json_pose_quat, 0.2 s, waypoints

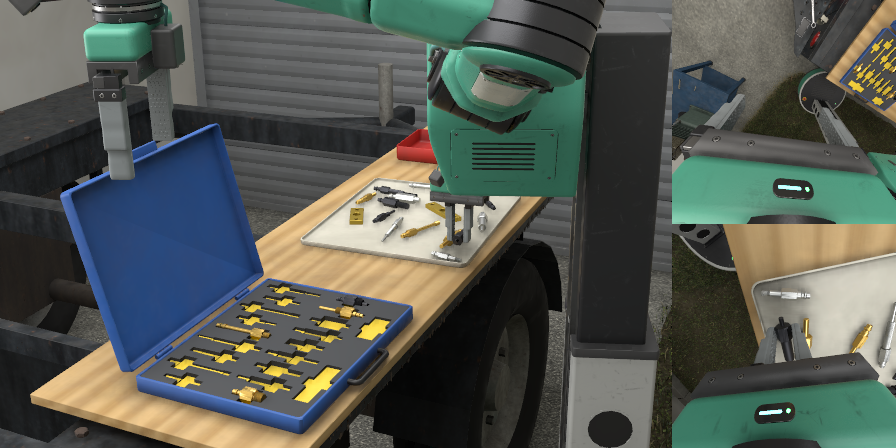R 124 -479 42, 0 5 -100, 96 -28 -1, 23. L 389 558 550, 0 0 -100, 0 -100 0, 110. Base. Camera 64 1437 827, 15 -92 -37, -99 -15 -4
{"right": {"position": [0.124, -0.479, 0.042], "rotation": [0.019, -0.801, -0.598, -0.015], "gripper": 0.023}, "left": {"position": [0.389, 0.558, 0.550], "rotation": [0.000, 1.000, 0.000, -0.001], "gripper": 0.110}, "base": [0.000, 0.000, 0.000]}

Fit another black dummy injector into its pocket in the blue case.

{"right": {"position": [0.136, -0.465, 0.069], "rotation": [0.018, -0.769, -0.638, -0.015], "gripper": 0.000}, "left": {"position": [0.388, 0.558, 0.550], "rotation": [0.000, 1.000, 0.000, 0.000]}}
